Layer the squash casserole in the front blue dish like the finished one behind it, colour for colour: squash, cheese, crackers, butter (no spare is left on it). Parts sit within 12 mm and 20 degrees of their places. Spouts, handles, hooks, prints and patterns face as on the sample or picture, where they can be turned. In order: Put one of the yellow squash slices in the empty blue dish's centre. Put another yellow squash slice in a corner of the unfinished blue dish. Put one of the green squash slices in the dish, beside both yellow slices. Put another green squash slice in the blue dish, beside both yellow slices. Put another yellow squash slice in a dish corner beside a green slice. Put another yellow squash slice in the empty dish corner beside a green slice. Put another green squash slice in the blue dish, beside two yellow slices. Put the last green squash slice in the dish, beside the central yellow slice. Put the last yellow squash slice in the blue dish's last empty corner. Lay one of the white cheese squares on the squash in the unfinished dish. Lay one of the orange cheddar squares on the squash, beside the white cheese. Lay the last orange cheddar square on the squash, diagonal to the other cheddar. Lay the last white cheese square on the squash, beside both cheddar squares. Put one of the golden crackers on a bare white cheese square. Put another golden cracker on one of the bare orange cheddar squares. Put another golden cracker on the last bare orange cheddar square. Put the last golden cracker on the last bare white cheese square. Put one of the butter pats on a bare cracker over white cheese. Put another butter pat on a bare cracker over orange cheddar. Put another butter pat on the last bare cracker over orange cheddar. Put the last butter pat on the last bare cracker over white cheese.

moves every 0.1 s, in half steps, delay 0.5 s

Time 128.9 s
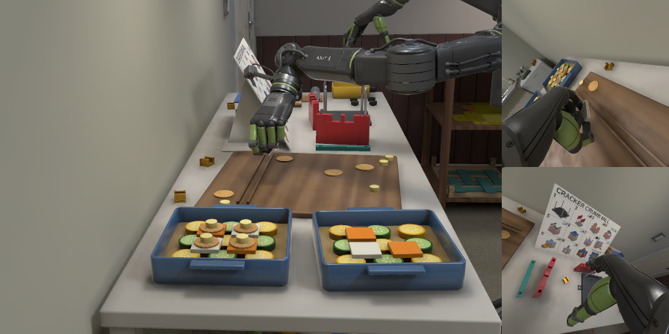C518 R573561679501600500411501545096t515488623i521606624m504606625r487607622l472604602e630515738 L508602582500600492555506583008t517469606i518436607m506457568r490458561l478460555e578552555

L558500414494536495500r500500502
L560500412494536495500t500500501m500500501l500500501e611484453
L558500411494536495500m500500501e613488464
L557502412494536495500l500500501e610482475
L558502411492536497500m500500501e601478486
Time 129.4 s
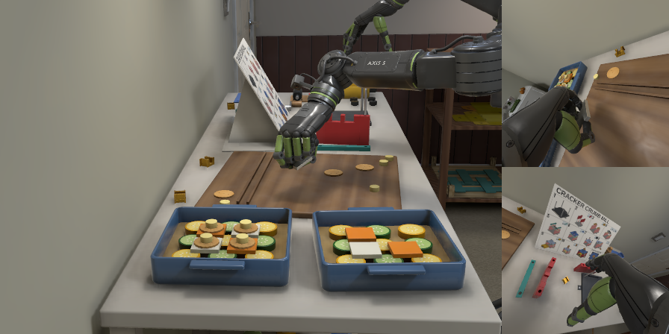C518 R573561679501600500411501545096t515488623i521606624m504606625r487607622l472604602e630515738 L523602557501599486581508559009t518470606i518436608m506457571r490460563l479461557e604547533

L557500412492534497500r500500501e596482492
L558500411494534495500
L557500412495532496500
L555502411494526498500
L552506416496518499500m500500501e548488507
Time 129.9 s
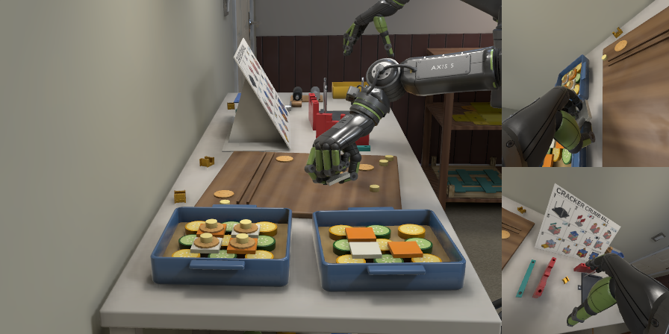C518 R574561679500600500411501545096t515488623i521606624m504606625r487607622l472604602e630516738 L537602535500598480595506531009t518471607i518436608m506457572r490460564l479461558e628543525

L547514425497512500500e539504505
L534528448e522514502
L520538472e506514499
L507536491498500499500e498510499
L502526501e494510498
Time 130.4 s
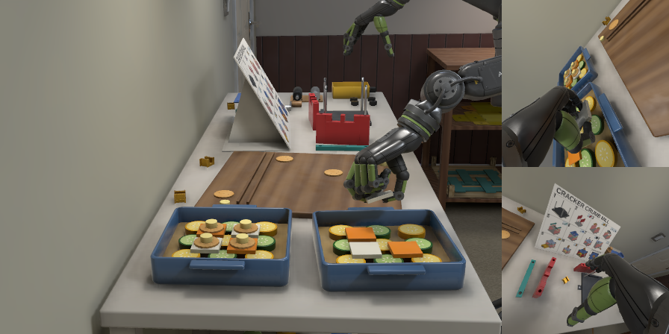C518 R574561679500600500411501545096t515488623i521606624m504606625r487607622l472604602e630515738 L554603507497597475600504502009t518471607i518436608m506457573r490460565l479461558e652537525

L500512503
L502504501
hold
hold
hold
